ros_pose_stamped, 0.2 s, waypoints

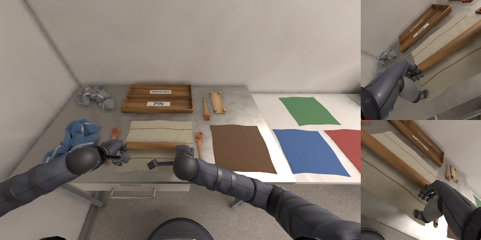R 398 1 890, 0 0 -100, 100 0 0, 36, tips 15 21 124, 21 72 125, 4 72 126, -12 73 121, -28 75 109. L 401 248 927, 0 0 -100, -100 0 0, 36, tips 15 -21 124, 21 -72 125, 4 -72 125, -12 -73 122, -27 -75 109. Base. Head 0 49. Camera 128 0 1478, 66 0 -75, 0 -100 0
right_pose: {position: {x: 0.3983, y: 0.0006, z: 0.8903}, orientation: {x: 0.708, y: 0.707, z: 0.000, w: 0.001}}
right_gripper: {position: 0.0361}
right_thumb: {thumb_x: 0.0146, thumb_y: 0.0212, thumb_z: 0.1242}
right_index: {index_x: 0.0208, index_y: 0.0725, index_z: 0.1252}
right_middle: {middle_x: 0.0041, middle_y: 0.0721, middle_z: 0.1255}
right_ring: {ring_x: -0.0122, ring_y: 0.0729, ring_z: 0.1213}
right_little: {little_x: -0.0278, little_y: 0.0747, little_z: 0.1094}
left_pose: {position: {x: 0.4006, y: 0.2483, z: 0.9273}, orientation: {x: 0.708, y: -0.706, z: -0.001, w: 0.000}}
left_gripper: {position: 0.0363}
left_thumb: {thumb_x: 0.0151, thumb_y: -0.0210, thumb_z: 0.1243}
left_index: {index_x: 0.0209, index_y: -0.0722, index_z: 0.1255}
left_middle: {middle_x: 0.0041, middle_y: -0.0725, middle_z: 0.1254}
left_ring: {ring_x: -0.0124, ring_y: -0.0727, ring_z: 0.1217}
left_little: {little_x: -0.0273, little_y: -0.0753, little_z: 0.1092}
base: {forward: 0.0000, left: 0.0000, turn_left: 0.000}
head: {pan: 0.000, tilt: 0.849}

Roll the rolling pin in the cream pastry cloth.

right_pose: {position: {x: 0.3975, y: 0.0007, z: 0.8840}, orientation: {x: 0.708, y: 0.707, z: 0.000, w: 0.001}}
right_gripper: {position: 0.0366}
right_thumb: {thumb_x: 0.0147, thumb_y: 0.0208, thumb_z: 0.1242}
right_index: {index_x: 0.0208, index_y: 0.0727, index_z: 0.1252}
right_middle: {middle_x: 0.0041, middle_y: 0.0723, middle_z: 0.1256}
right_ring: {ring_x: -0.0122, ring_y: 0.0736, ring_z: 0.1213}
right_little: {little_x: -0.0277, little_y: 0.0750, little_z: 0.1094}
left_pose: {position: {x: 0.4013, y: 0.2442, z: 0.8993}, orientation: {x: 0.708, y: -0.706, z: -0.001, w: 0.000}}
left_gripper: {position: 0.0361}
left_thumb: {thumb_x: 0.0152, thumb_y: -0.0213, thumb_z: 0.1247}
left_index: {index_x: 0.0209, index_y: -0.0724, index_z: 0.1253}
left_middle: {middle_x: 0.0041, middle_y: -0.0720, middle_z: 0.1259}
left_little: {little_x: -0.0271, little_y: -0.0753, little_z: 0.1092}
base: {forward: -0.0001, left: 0.0000, turn_left: 0.000}
